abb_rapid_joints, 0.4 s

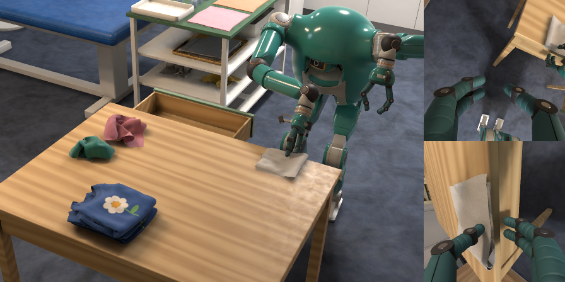R joints 111 22 -61 68 -148 79 68, 730 66 778, 70 1 -71, -71 -1 -70, 30, tips 0 -25 146, 12 22 146, -12 23 146. L joints 149 100 -93 124 -86 81 -15, 510 292 920, 42 0 -91, 30 -94 14, 30, tips 0 24 145, 12 -23 147, -12 -23 147. Torso joints 278. Base. Camera 2437 580 1978, -75 -36 -55, -45 89 2
T_ROB_R: MoveAbsJ [111.2,22.0,-60.9,67.7,-147.6,78.8,67.7], vmax, fine, tool0;
T_ROB_R: g_MoveTo 30.0;
T_ROB_R: Set_thumb [0.0,-24.6,145.6];
T_ROB_R: Set_index [11.5,22.4,146.4];
T_ROB_R: Set_middle [-11.5,22.6,146.2];
T_ROB_L: MoveAbsJ [148.9,100.3,-93.0,124.0,-85.6,81.0,-15.4], vmax, fine, tool0;
T_ROB_L: g_MoveTo 29.6;
T_ROB_L: Set_thumb [0.0,23.9,145.3];
T_ROB_L: Set_index [11.5,-22.8,146.8];
T_ROB_L: Set_middle [-11.5,-22.8,146.6];
Set_torso [277.7];
Set_base [0.0,0.0,0.0];

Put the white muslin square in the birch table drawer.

T_ROB_R: MoveAbsJ [110.4,24.5,-67.9,74.9,-154.8,77.4,77.3], vmax, fine, tool0;
T_ROB_R: g_MoveTo 27.7;
T_ROB_R: Set_thumb [0.0,-22.1,145.6];
T_ROB_R: Set_index [11.5,22.8,146.4];
T_ROB_R: Set_middle [-11.5,22.3,146.4];
T_ROB_L: g_MoveTo 29.8;
T_ROB_L: Set_thumb [0.0,24.6,145.3];
T_ROB_L: Set_index [11.5,-23.4,146.7];
T_ROB_L: Set_middle [-11.5,-22.9,146.5];
